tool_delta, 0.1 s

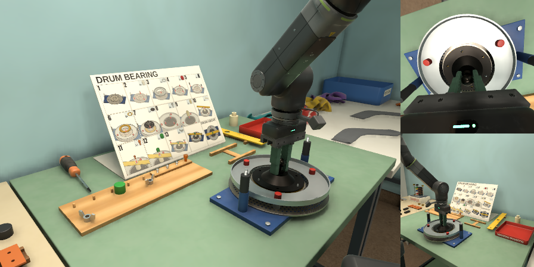R 208 321 642, 0 100 0, -81 0 -58, 25. Base. Camera 1239, 1 34 94, 100 -2 0

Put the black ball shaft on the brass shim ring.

R500500501500500500514 B500500500
